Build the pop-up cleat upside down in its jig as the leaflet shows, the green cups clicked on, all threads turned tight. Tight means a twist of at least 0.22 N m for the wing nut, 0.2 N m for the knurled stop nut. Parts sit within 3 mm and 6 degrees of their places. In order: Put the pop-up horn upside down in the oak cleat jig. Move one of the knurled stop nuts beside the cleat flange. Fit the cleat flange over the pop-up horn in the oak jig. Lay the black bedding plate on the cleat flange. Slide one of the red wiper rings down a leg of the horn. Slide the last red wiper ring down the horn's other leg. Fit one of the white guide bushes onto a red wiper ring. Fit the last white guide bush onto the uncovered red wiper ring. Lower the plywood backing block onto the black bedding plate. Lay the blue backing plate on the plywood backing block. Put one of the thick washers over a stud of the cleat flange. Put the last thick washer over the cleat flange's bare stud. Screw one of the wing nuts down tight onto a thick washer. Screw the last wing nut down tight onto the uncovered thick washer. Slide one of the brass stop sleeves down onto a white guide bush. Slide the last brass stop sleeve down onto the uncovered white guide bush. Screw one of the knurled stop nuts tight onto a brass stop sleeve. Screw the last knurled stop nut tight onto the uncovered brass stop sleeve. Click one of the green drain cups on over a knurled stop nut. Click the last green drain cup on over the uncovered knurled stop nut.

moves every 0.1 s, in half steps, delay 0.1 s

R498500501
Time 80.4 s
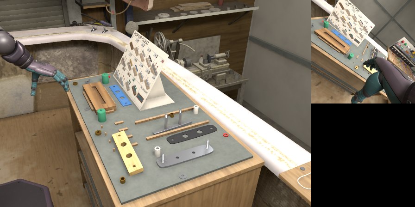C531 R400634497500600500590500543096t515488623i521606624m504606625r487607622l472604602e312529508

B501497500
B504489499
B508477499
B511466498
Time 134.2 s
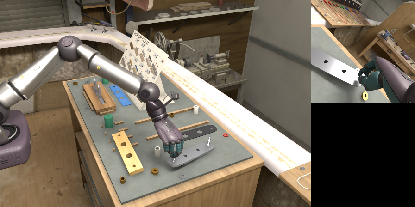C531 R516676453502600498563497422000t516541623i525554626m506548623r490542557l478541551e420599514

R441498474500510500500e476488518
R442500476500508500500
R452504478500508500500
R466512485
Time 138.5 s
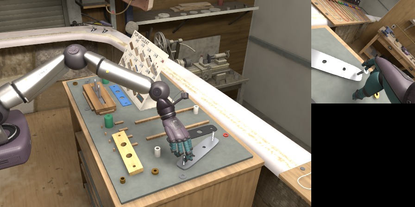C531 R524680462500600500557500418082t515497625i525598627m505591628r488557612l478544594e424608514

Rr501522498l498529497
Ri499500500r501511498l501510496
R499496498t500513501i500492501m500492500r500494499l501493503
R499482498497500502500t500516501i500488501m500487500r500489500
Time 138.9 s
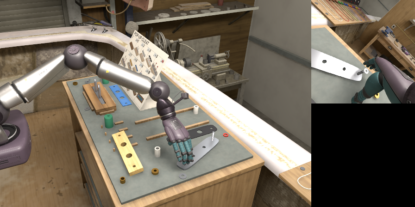C531 R524680462500600500557500418096t515489623i521605624m504606625r488605622l472600605e424608514

R499476498494500505500i500486500m500488500r500489500l500493503
R500490500492500506500t500505500i500495500m500495500r500496500
R500510500493498508500t500502500r500496500e510528503
R500518500i500498500m500497500e510528503
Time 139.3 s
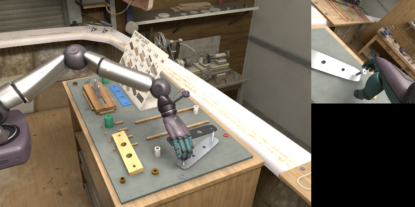C531 R524678462498600497557499418073t515504624i521592625m504593625r488592622l472592608e424608515

R499512498e504518502
R499504498500500500500m500497500e503508500
Re500502500
hold
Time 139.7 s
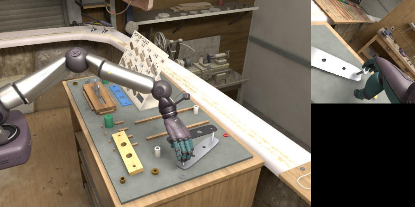C531 R524680462496600496558499418070t515505624i521589625m504590625r488590622l472592608e425611515

hold
R499482496500496500500i500499500m500499500r500499500l500499500
R503466490502492499500
R509452478505480496500
R513452468508470494500l500498501
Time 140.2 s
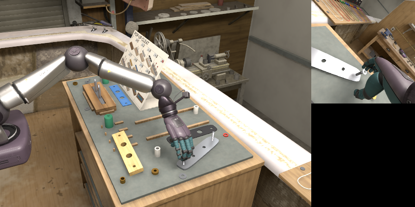C531 R524679462496600496559499419069t515505624i521589625m504589625r488589622l473591608e425610515

R514470465508468494500
R510492473506474495500l500499500
R505504484505484496500l500501500
R502506493
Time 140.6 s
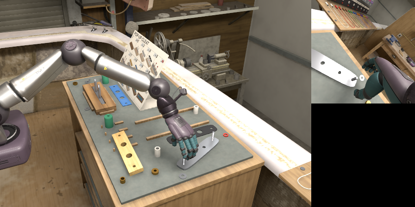C531 R526674457499600499571500430069t515505624i521589625m504589625r488589622l473589609e425601509

hold
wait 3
Rt500498500i500503500m500501500r500499500
Rt500493501i501508501m500505501r500484496l501493502
Rt500487500i502513500m501512501r501459479l504469498
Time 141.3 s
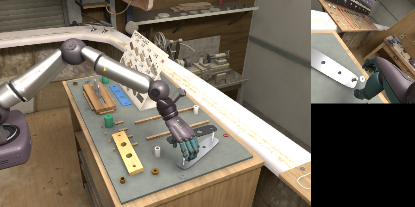C531 R527674457500600500573500431069t515505624i521589625m504589625r488589622l472590609e425600507

Rt500486499i502513499m502515500r502455456l507449477
Rm502512499r502473453l505460456
Ri501503499m501506499r501493469l501484459
Rl500500476
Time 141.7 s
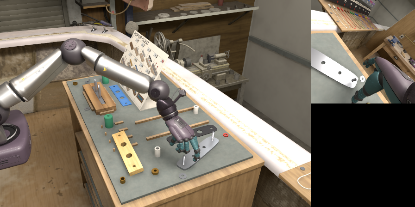C531 R527674457500600500573500431096t515489623i523605624m506604626r490540579l479538585e425600507

Rt500499500r500500496l501501493
Rl501500498
Rl501500498
hold
R499492498499500498500t500512501i500484501m500488500l500501498
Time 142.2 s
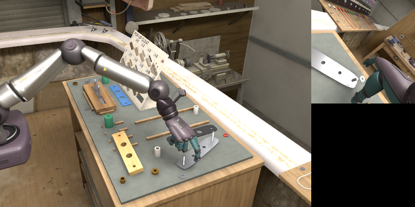C531 R527674457500600500573500431096t515488623i524605624m506606625r490540566l479538562e425600507

R499478498498500497500
R497480500496500495500t500514501i500487500m500488500
R497498500496500495500t500512500i500488500m500488500
R496514498t500512500i500487500m500488500
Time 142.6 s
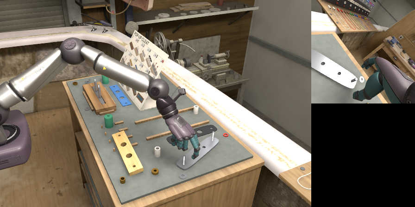C531 R527673457501600500573499431079t515499624i524590625m506595625r490540566l479539560e425599508

Rt500512500i500488500m500488500
R499508498499500498500t500511500i500488500m500488500
Rt500510500i500495500m500488500
Rt500509500i500495500m500493500
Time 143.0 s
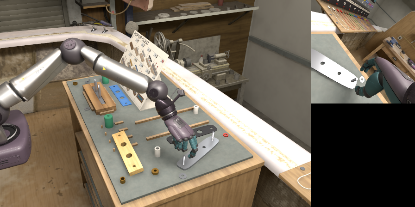C531 R527674457502600498573497432049t515514625i524576625m506580625r490540566l479539560e424600509

Rt500503500i500497500m500495500
Rt500503500m500497500
hold
R500508500t500503500
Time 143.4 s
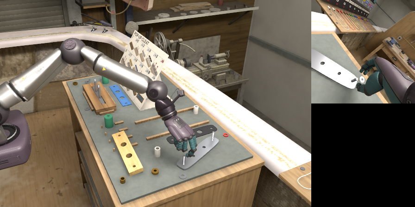C531 R527674457503600498573496432031t515523625i524568625m506569625r490540566l479539560e424600509

R501524502t500506499i500497500m500497499r500500499l500500499
R501538502t500501500i501500500m500499500r500499500l500500499
R501546502i500501500r500500501l501500500
R500544500m500501500r500500501l500500501
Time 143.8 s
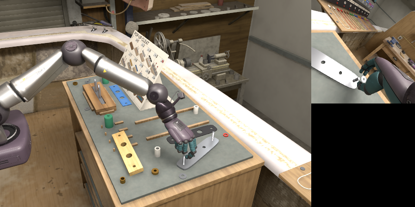C531 R527678457503600498573496432026t515527624i524567625m506567625r490540566l479539559e425602509

R499536498
R498526497
hold
hold
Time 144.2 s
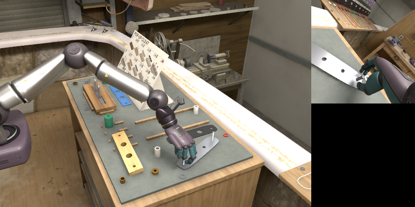C531 R527684457503600498573496432028t515525625i524568625m506568625r490540567l478539560e426605509

hold
hold
Rt500506500i500495500m500496500
hold
Rt500506500i500495500m500496500
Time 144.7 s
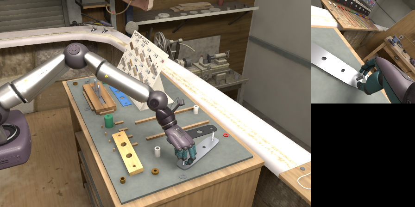C531 R527684457503600498573496432023t515528625i524566625m506566625r490540567l478539560e427605509

Rt500505500i500495500m500496500
Rt500505500i500495500m500496500
Rt500505500i500495500m500496500
Rt500505500i500494500m500496500
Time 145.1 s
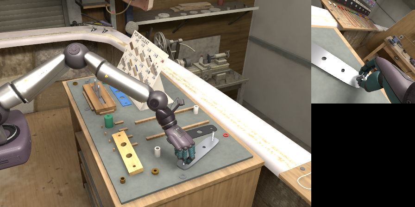C531 R527684457503600498573496432011t515535625i524560626m506561625r490540567l478539560e427605509

Rt500500499i500494500m500496500
Rt500500499i500494499m500495500
Ri500495499m500495500
Ri500499500m500495500
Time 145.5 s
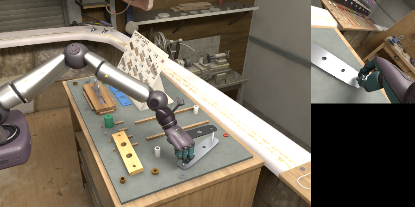C531 R527684457503600498573496432005t515535624i524554626m506556625r490540567l478539560e427605509

Ri499499500m501500500
Rt501506499i499497499m500499499r500500498l501500499
Rt501508498i499496498r500500497l501500497
R497496500t501507498r500500497
R500486500t501507498i499495498m500498499r500500497l501500497
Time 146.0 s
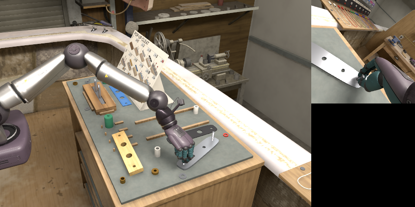C531 R527684457503600498573496432002t515536624i524553626m506553625r490540565l479539559e427605509

R501472502r500500497
R502458503t501507498i498494498r500500497l500500498
R500450503500500500500t501509498m500498499r500500497l500500498
R487454500500504500500t501509497i498494498m500496498l500500498
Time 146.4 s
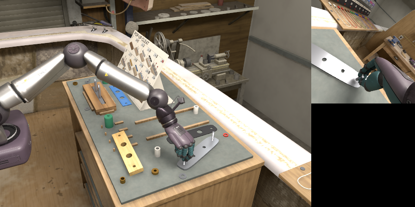C531 R527683457503600498573496431000t515537624i524552625m506552624r490540562l479539556e426604509

R471464491500508500500t501510497i498493498r500501497l500501498e484488515
R455478483500512500500t501512495i498492497m499495497l500501498
R447486479500512500500t501513495i497491497m499494497l500501498
R445492479500512500500r500501499
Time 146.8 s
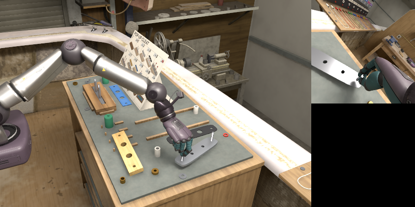C531 R524676457503600498571497429000t515539624i524553626m506553625r490541558l479540553e423601511

R443494480500512500500m500495498l500501499
R443496480500512500500t502512496i497490496r499501499
R443496480500512500500
R445496479500512500500
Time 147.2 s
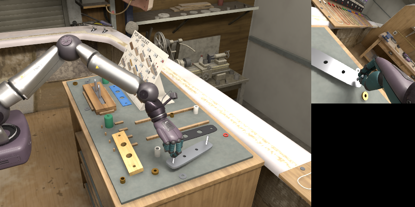C531 R516676454503600497566496425000t515541623i524553626m505549623r490541557l478541551e419598514

R445496479500512500500i498489496m500496498r500502499
R450500480498510501500
R459506485498508501500
R473520490i498495498
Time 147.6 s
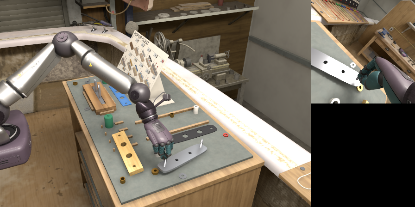C531 R507675451503600497561496421000t516544622i524548625m506549623r490543556l478541551e415596517

R486526495
R493528498
R496526498
R497518500
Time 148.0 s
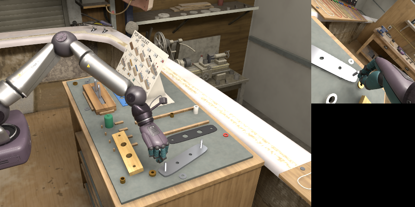C531 R504679450502600497559496420000t515544622i524549625m506549623r490543556l478541551e415597518

R499510498502500499500
Rt501502500i499497499m500500501r500501498l500501498
R499500498t500497501i499500500m500502502r500499500l500501500
Rt500498500i500499500m500501501r500499502l501499502
